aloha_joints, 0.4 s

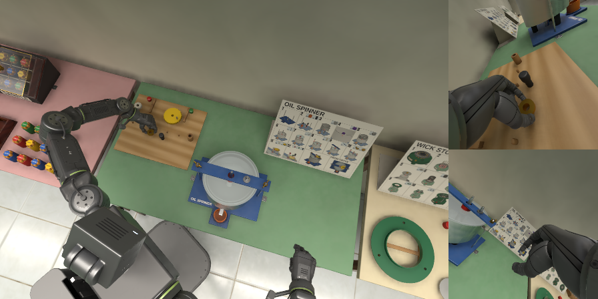R joints 127 102 -103 127 101 -56 -2, 422 -330 1149, 29 17 -94, 81 47 34, 15, tips 12 20 104, 13 59 106, 5 37 62, -8 34 55, -18 33 50. L joints 85 84 -123 82 147 -43 -76, 401 457 827, -13 -15 -98, -76 65 0, 17, tips 13 -18 104, 13 -59 105, 5 -37 60, -8 -34 54, -18 -33 49. Torso joints 733. Base. Camera 241 -163 2055, 27 24 -93, 72 -69 3
[1.488, 1.463, -2.146, 1.431, 2.562, -0.750, -1.322, 0.22, 0.013, -0.018, 0.104, 0.013, -0.059, 0.105, 0.005, -0.037, 0.060, -0.008, -0.034, 0.054, -0.018, -0.033, 0.049, 2.215, 1.775, -1.806, 2.217, 1.756, -0.969, -0.041, 0.19, 0.012, 0.020, 0.104, 0.013, 0.059, 0.106, 0.005, 0.037, 0.062, -0.008, 0.034, 0.055, -0.018, 0.033, 0.050, 0.733, 0.000, 0.000, 0.000]

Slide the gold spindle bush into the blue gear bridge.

[1.585, 1.560, -2.089, 1.542, 2.370, -0.804, -1.118, 0.02, 0.015, -0.034, 0.100, 0.015, -0.044, 0.101, 0.005, -0.037, 0.056, -0.008, -0.034, 0.051, -0.017, -0.033, 0.046, 2.216, 1.776, -1.806, 2.217, 1.757, -0.970, -0.042, 0.18, 0.012, 0.020, 0.104, 0.013, 0.059, 0.105, 0.005, 0.037, 0.062, -0.008, 0.034, 0.055, -0.018, 0.033, 0.049, 0.734, 0.000, 0.000, 0.000]
